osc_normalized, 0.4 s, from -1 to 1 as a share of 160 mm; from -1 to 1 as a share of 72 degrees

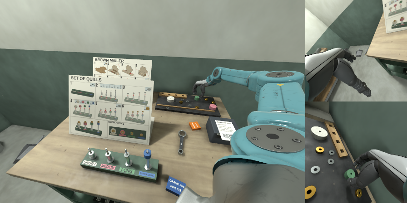R 398 -762 874, 1 0 -100, 90 -44 1, 43, tips 15 18 124, 24 76 125, 6 76 125. L 516 235 1001, 0 0 -100, -100 0 0, 96, tips 15 12 123, 21 -106 124, 4 -106 125. Base. Head -46 36. Camera 157 -63 1309, 56 -58 -59, -72 -70 0

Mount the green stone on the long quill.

[-0.004, 0.001, -0.101, 0.000, 0.000, 0.000, 0.32, -0.001, 0.032, 0.000, 0.000, -0.020, 0.000, 0.000, -0.032, 0.000, 0.000, 0.000, 0.000, 0.000, 0.000, 0.000, -1.00, 0.000, 0.000, 0.000, 0.000, 0.000, 0.000, 0.000, 0.000, 0.000, 0.000, 0.000, 0.000, 0.000, 0.000]
